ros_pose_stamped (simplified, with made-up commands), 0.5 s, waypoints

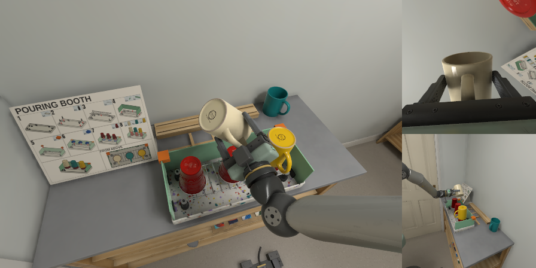R 563 -378 302, 64 -77 0, 56 47 -68, 86. Base. Camera 525 -54 682, 22 -58 -78, -94 -35 -1
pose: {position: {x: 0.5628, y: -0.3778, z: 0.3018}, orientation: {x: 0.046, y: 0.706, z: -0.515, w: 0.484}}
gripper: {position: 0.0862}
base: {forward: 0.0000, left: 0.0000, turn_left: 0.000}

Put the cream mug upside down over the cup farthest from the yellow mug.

pose: {position: {x: 0.6342, y: -0.3098, z: 0.2723}, orientation: {x: 0.238, y: 0.665, z: -0.386, w: 0.593}}
gripper: {position: 0.0804}
